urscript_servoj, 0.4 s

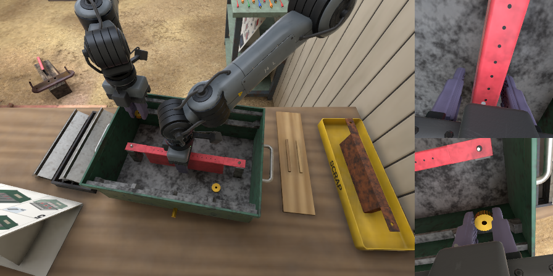R joints -36 8 -7 118 -17 -81 32, 209 -210 170, 0 0 -100, -8 -100 0, 24. L joints 10 -4 -53 62 -18 -71 -24, 303 -72 74, -1 0 -100, -100 8 1, 50. Torso joints 763. Base. Camera 558 24 640, -51 -6 -86, -9 100 -1
servoj([-0.6216, 0.1482, -0.1228, 2.0522, -0.2964, -1.4095, 0.5638]) # right
rq_move(191) # right
servoj([0.1728, -0.0670, -0.9307, 1.0891, -0.3208, -1.2307, -0.4189]) # left
rq_move(118) # left
set_torso([0.763])
set_base([0.000, 0.000, 0.0000])

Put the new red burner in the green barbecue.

rq_move(255) # right
servoj([0.1643, -0.0595, -0.9238, 1.1186, -0.3284, -1.2502, -0.4168]) # left
